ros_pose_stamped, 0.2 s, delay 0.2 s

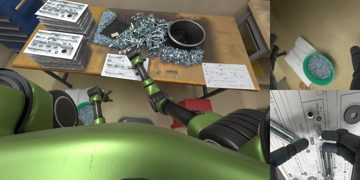R 611 60 773, 0 0 -100, -99 11 0, 20, tips 0 -19 129, 12 18 130, -12 18 130. L 358 300 640, 48 14 -87, -62 -65 -45, 126, tips 0 75 145, 12 -74 147, -12 -74 147. Camera 88 7 1533, 36 4 -93, 11 -99 0
right_pose: {position: {x: 0.6108, y: 0.0601, z: 0.7729}, orientation: {x: -0.668, y: 0.744, z: 0.000, w: 0.001}}
right_gripper: {position: 0.0198}
right_thumb: {thumb_x: 0.0000, thumb_y: -0.0187, thumb_z: 0.1292}
right_index: {index_x: 0.0115, index_y: 0.0181, index_z: 0.1302}
right_middle: {middle_x: -0.0115, middle_y: 0.0183, middle_z: 0.1302}
left_pose: {position: {x: 0.3578, y: 0.2999, z: 0.6402}, orientation: {x: -0.885, y: 0.387, z: -0.200, w: 0.164}}
left_gripper: {position: 0.1261}
left_thumb: {thumb_x: 0.0000, thumb_y: 0.0752, thumb_z: 0.1454}
left_index: {index_x: 0.0115, index_y: -0.0741, index_z: 0.1465}
left_middle: {middle_x: -0.0115, middle_y: -0.0741, middle_z: 0.1465}

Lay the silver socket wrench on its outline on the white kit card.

right_pose: {position: {x: 0.6108, y: 0.0600, z: 0.7788}, orientation: {x: -0.668, y: 0.744, z: 0.001, w: 0.000}}
right_gripper: {position: 0.0202}
right_thumb: {thumb_x: 0.0000, thumb_y: -0.0183, thumb_z: 0.1291}
right_index: {index_x: 0.0115, index_y: 0.0184, index_z: 0.1303}
right_middle: {middle_x: -0.0115, middle_y: 0.0182, middle_z: 0.1302}
left_pose: {position: {x: 0.3578, y: 0.2999, z: 0.6402}, orientation: {x: -0.885, y: 0.388, z: -0.199, w: 0.164}}
